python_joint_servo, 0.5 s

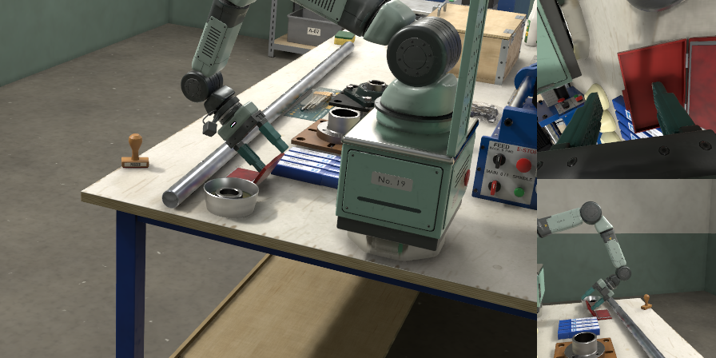R joints 4 65 -6 94 -2 72 83, 319 -103 836, -78 0 -62, 62 0 -78, 64. Camera -327 1616 1543, 33 -86 -38, -92 -38 7
arm.servo_j([0.075, 1.132, -0.097, 1.642, -0.041, 1.263, 1.442])
arm.gripper.move(0.064)

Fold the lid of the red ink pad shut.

arm.servo_j([0.092, 0.953, -0.089, 1.910, -0.018, 0.817, 1.422])
